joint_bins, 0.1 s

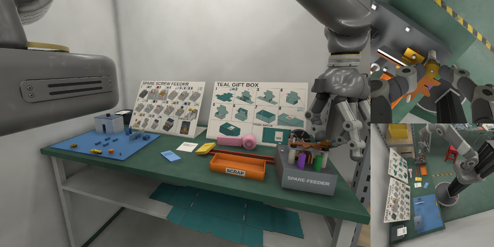R joints 25 56 -35 84 21 61 56, 488 -468 953, 0 0 -100, -80 -60 0, 18, tips 0 -22 176, 30 99 174, 0 19 178, -30 96 175. Torso joints 870. Base. Camera -99 -325 1130, 87 40 -27, 42 -91 -1

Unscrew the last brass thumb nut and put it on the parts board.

135 125 139 128 118 124 91 6 128 128 128 128 128 128 128 128 128 128 128 128 128 128 128 128
